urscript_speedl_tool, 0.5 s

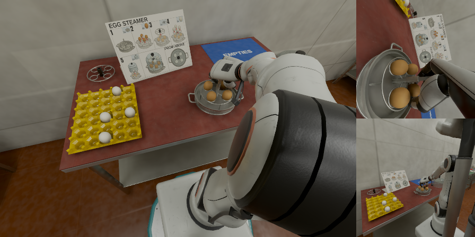R 220 493 581, 31 83 46, -77 -6 63, 28, tips 21 32 177, 21 101 178, 9 62 102, -14 58 90, -30 55 82. Base. Camera 566, 0 80 60, 100 0 0

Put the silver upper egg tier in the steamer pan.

speedl(in_tool([-0.088, 0.038, -0.155, -0.05, 0.00, -0.09]), a=5)
rq_move(227)
set_thumb([0.002, 0.008, -0.002])
set_index([0.003, -0.006, -0.002])
set_middle([0.000, -0.001, -0.004])
set_ring([0.000, 0.000, -0.004])
set_little([0.001, 0.000, -0.006])
set_base([0.000, 0.000, 0.000])
